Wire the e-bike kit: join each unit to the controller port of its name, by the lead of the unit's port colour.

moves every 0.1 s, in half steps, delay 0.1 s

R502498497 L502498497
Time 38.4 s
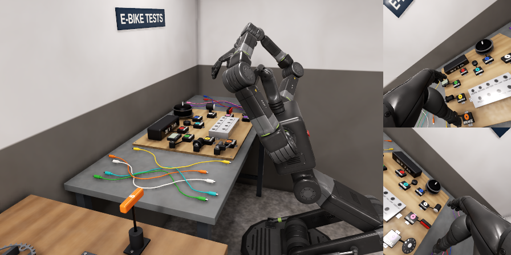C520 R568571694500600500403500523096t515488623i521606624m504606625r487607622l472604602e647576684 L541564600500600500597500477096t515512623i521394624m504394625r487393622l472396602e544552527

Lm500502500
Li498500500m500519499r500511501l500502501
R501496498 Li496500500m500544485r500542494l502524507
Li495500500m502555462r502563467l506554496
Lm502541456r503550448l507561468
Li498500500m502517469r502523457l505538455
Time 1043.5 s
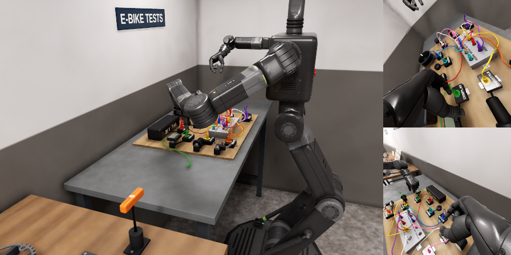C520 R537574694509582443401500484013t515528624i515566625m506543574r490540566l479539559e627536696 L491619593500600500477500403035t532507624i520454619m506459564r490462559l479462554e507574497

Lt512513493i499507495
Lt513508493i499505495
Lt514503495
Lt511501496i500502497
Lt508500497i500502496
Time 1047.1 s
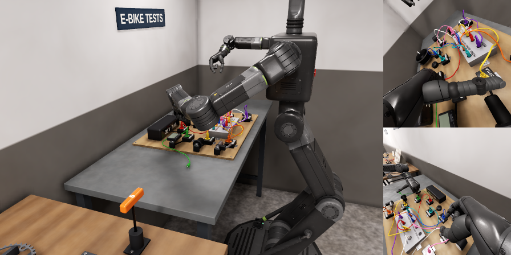C520 R537574694509582443401500484013t515528624i515566625m506543574r490540566l479539559e627536696 L491625593500600500477500403024t615502564i519465572m506459564r490463559l479462554e509577497

L501498498i501498497
Lt492506512i500498497
Li500498497
Lt492506512i500498497
Lt491505512i500498498
Lt490505512i500498498
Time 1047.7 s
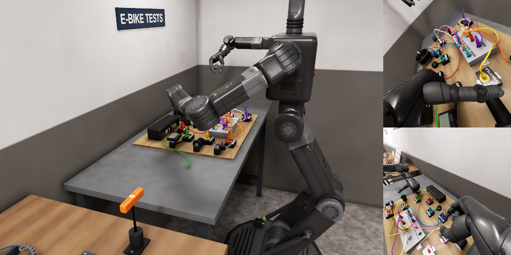C520 R537574694509582443401500484013t515528624i515566625m506543574r490540566l479539559e627536696 L491625593500600500477500403033t606508577i520462567m506459564r490463559l479462554e509577497

Lt490504511i500498498
Lt490504510i501498498
Lt489504509
Lt489504509
Lt488504509
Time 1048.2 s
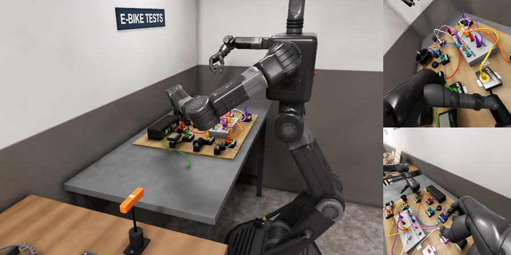C520 R537574694509582443401500484013t515528624i515566625m506543574r490540566l479539559e627536696 L491625593500600500477500403041t589515595i521459564m506459564r490463559l479462554e509577497

Lt487503509
Lt488502507i500499499
Lt488503506
Lt487502506
L501500498t486502506
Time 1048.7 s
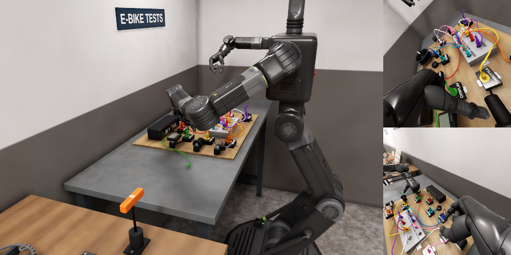C520 R537574694509582443401500484013t515528624i515566625m506543574r490540566l479539559e627536696 L491625593500600500477500403046t569520608i521458563m506459564r490463559l479462554e509577497

Lt484502506
L501502498t481502506
L502502497
L502504497
Lt497500501
